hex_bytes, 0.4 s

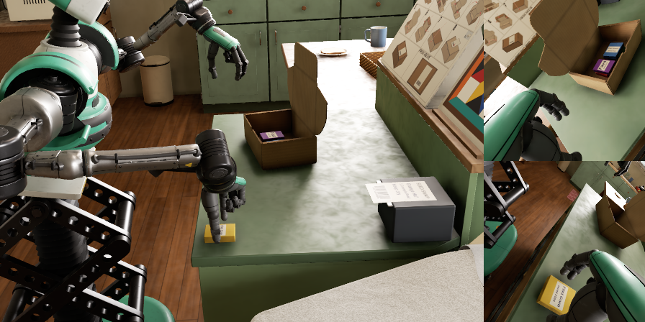R -74 541 892, 0 100 0, 3 0 100, 63, tips 15 9 125, 24 86 125, 6 87 125, -10 41 66, -21 40 60. L -66 419 1516, 0 100 0, -94 0 33, 57, tips 15 -11 125, 24 -83 126, 6 -83 125, -10 -40 66, -21 -39 60. Base. Camera 567, -2 42 91, 100 5 0

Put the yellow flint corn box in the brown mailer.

7FF7FB84E8008008005FA80180F8008007F78007FF7E27FB8017EF8047FD7F2800800800800800800800678800800800800800800800800800800800800800800800800800800
